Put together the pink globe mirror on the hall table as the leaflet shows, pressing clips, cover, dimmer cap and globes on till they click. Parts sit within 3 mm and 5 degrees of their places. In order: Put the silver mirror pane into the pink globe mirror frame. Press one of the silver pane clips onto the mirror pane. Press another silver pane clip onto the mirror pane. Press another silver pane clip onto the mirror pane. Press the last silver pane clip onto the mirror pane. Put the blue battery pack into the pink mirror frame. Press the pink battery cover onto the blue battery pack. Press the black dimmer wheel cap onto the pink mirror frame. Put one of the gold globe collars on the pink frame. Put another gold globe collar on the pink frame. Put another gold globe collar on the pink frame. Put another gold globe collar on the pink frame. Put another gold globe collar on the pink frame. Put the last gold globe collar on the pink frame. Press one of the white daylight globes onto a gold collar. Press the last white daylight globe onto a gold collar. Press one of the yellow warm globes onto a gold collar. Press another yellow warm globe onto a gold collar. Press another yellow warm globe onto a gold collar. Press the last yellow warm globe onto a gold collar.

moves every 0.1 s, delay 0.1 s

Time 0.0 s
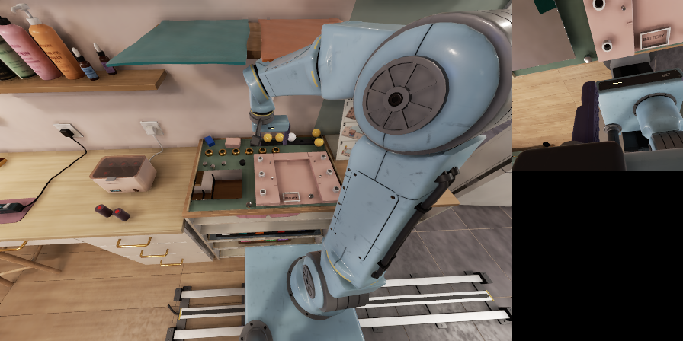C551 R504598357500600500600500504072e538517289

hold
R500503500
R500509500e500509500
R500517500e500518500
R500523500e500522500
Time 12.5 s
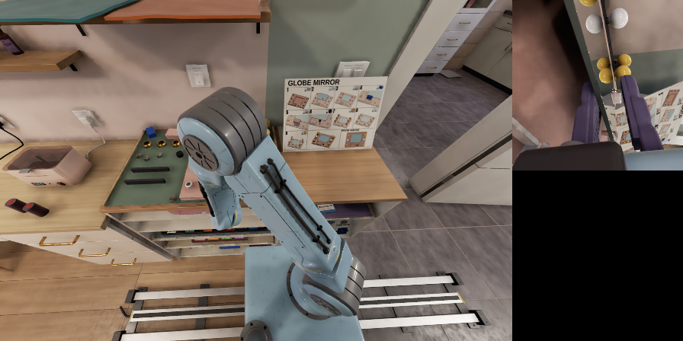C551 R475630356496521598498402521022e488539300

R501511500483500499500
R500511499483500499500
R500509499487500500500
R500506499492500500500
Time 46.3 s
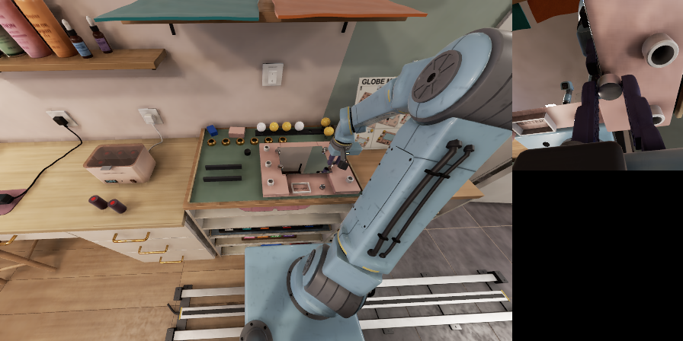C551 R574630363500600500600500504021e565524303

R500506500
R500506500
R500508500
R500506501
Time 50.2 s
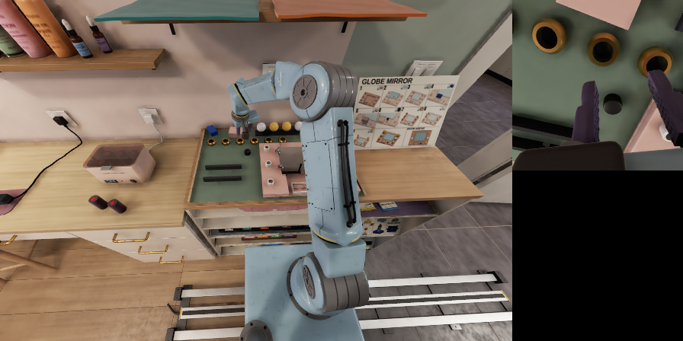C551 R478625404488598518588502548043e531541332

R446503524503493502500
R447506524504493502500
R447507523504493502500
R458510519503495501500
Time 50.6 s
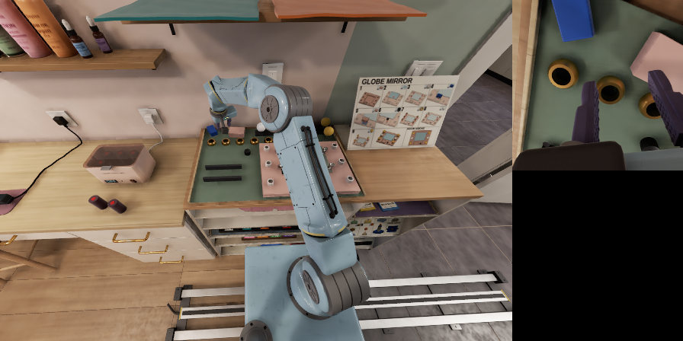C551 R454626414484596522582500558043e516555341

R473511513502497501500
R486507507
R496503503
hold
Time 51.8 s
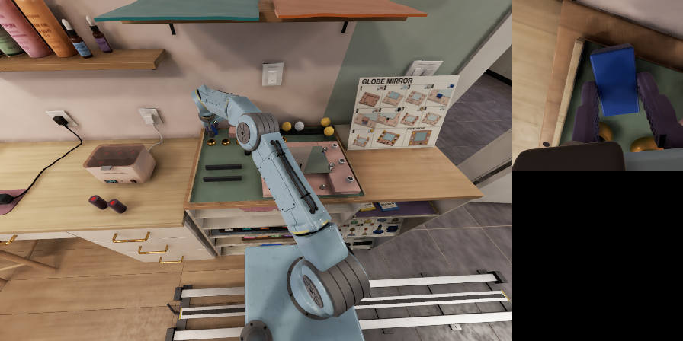C551 R441637423485596525585500553034e500576348

R501502501
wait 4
R507490496500503500500
R514479491500507500500
R523471482501513500500
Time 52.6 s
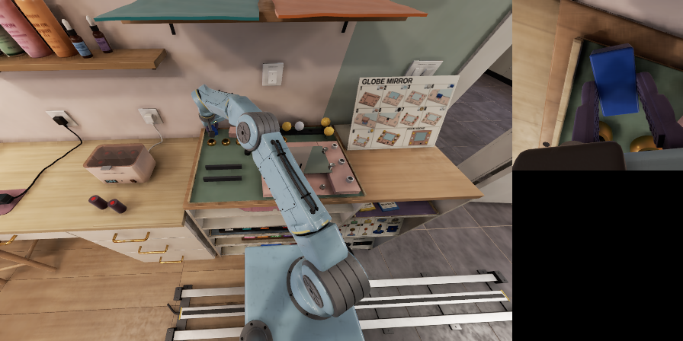C551 R442636422485596525586500552033e501574347

R530474476500518499500
R538477470500523500500
R544483466499527500500e522451468
R547488464499530499500e518457466
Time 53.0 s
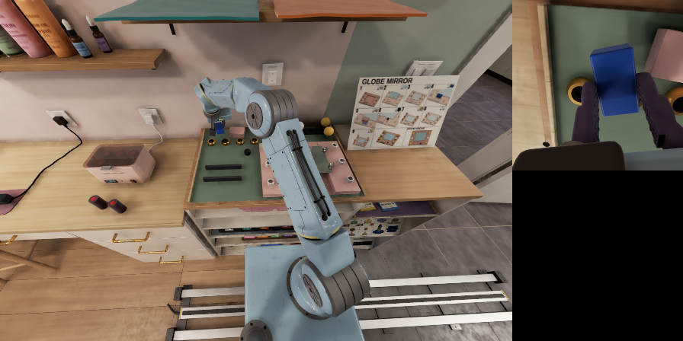C551 R455625413491595529596500527033e509553337

R548492463499531499500e514462464
R548494462499531499500e512467464
R548496462499532499500e511473466
R550498461499533499500
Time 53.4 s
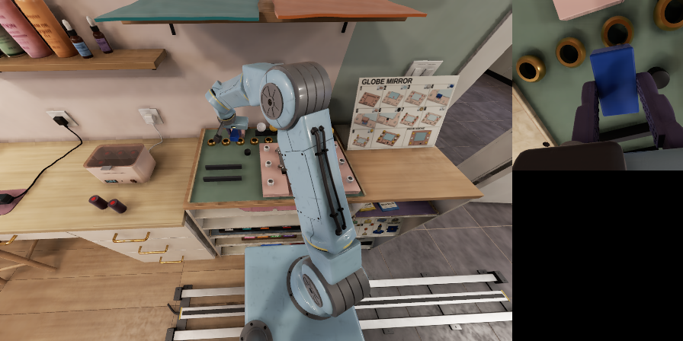C551 R476621397505596529598501482033e516537322

R549499462500532499500
R549501462499532499500
R548502462499531499500
R549503461499531499500
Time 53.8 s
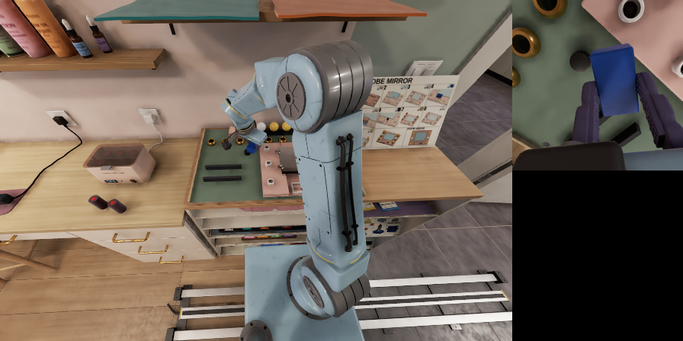C551 R497620380518596523578501438033e521527308

R547504462500530500500
R548506462500529500500
R548508462499527499500
R547510463499525499500
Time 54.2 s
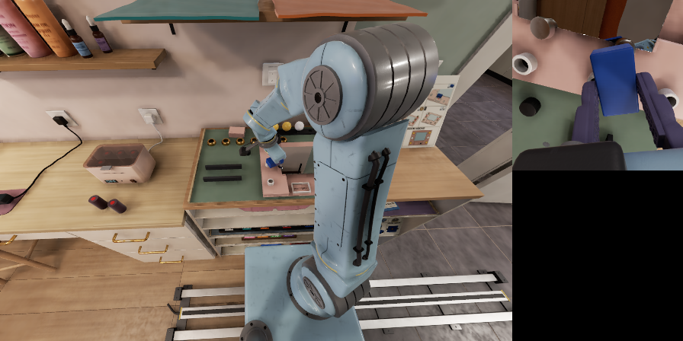C551 R519622363526596513542501409033e528521297

R545513464499523500500
R538513469499518500500
R529512477500513500500
R517508487500507499500
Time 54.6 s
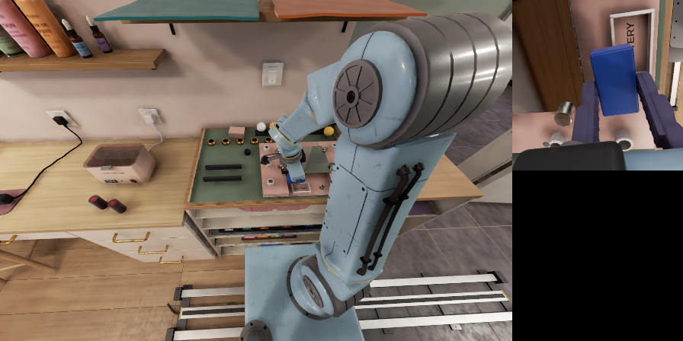C551 R538627347529596503510500400033e533518291

R507503495
R501500499
hold
hold
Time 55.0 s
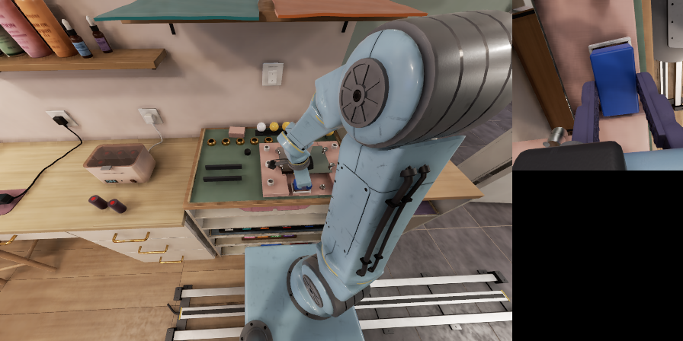C551 R542629344530596501503500400033e534518291

hold
hold
hold
R499500501
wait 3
R501501500
R501503499
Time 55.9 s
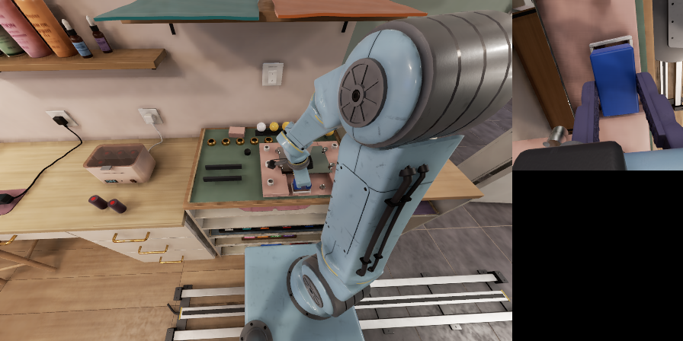C551 R542630344530596501504500400033e534518291

R501505499500501500500
R501505500
R500506500
R500506500
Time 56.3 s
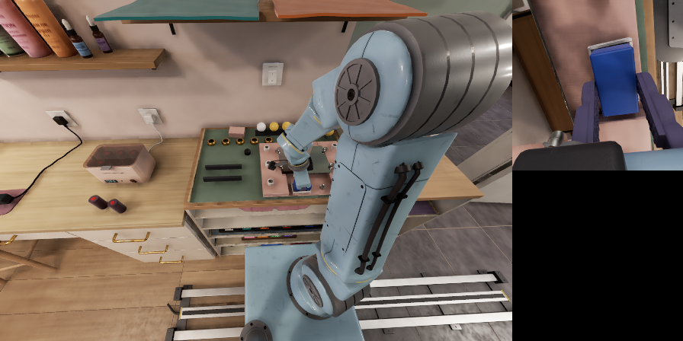C551 R542631344530596501503500400033e534519293

R500500500
hold
hold
hold
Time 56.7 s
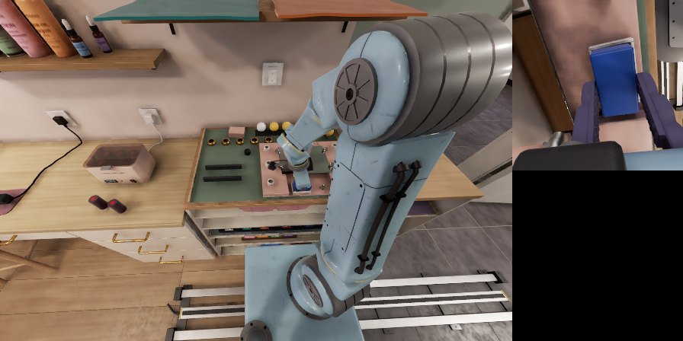C551 R542632344530596501503500400033e534519293

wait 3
R500499499
hold
hold
R499501500
R499502500
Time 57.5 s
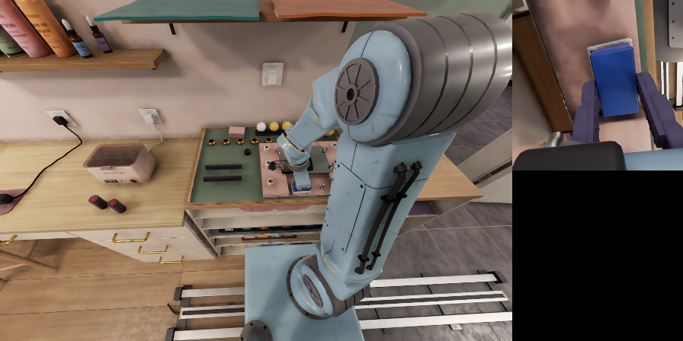C551 R542631344530596501503500400033e534519292

R500503500
R500505500
R500507500
R501499500
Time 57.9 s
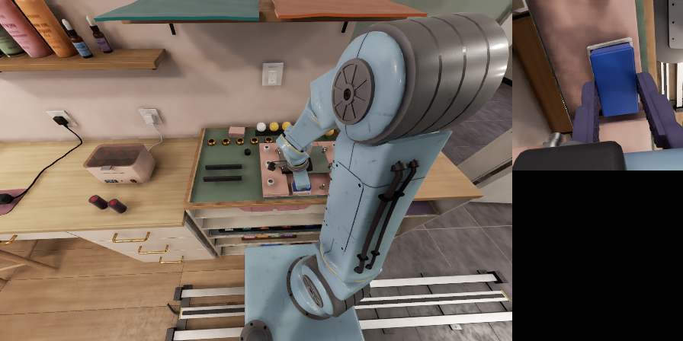C551 R542632344530595501503500400034e533519293

hold
R501497500
hold
hold
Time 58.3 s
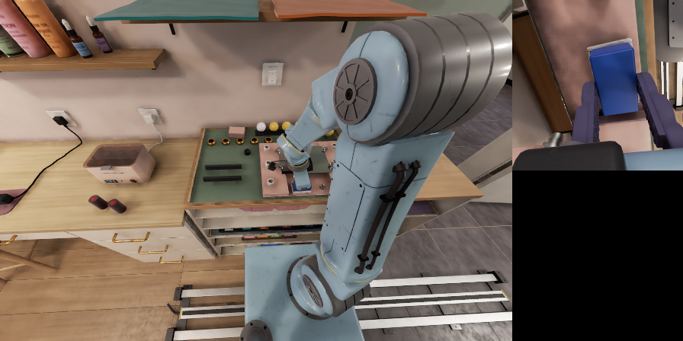C551 R542632344530596501503500400033e533519293

hold
R499495500
R499490499
R499492499
